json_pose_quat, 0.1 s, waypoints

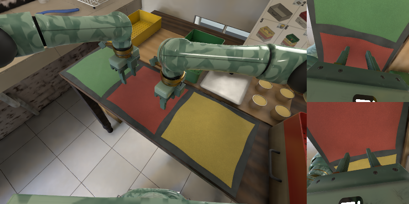R 474 -42 815, 0 0 -100, 81 -59 0, 50. L 590 121 816, -1 1 -100, 82 -57 -1, 49. Base. Head 2 57. Camera 185 3 1248, 55 2 -84, 4 -100 0
{"right": {"position": [0.474, -0.042, 0.815], "rotation": [0.000, -0.890, -0.455, 0.001], "gripper": 0.050}, "left": {"position": [0.590, 0.121, 0.816], "rotation": [0.005, -0.887, -0.461, 0.003], "gripper": 0.049}, "base": [0.000, 0.000, 0.000], "head": [0.036, 0.993]}

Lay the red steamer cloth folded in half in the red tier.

{"right": {"position": [0.475, -0.043, 0.799], "rotation": [0.002, -0.891, -0.455, 0.001]}, "left": {"position": [0.593, 0.119, 0.800], "rotation": [0.006, -0.889, -0.458, 0.001]}, "base": [0.000, 0.000, 0.001], "head": [0.049, 0.988]}
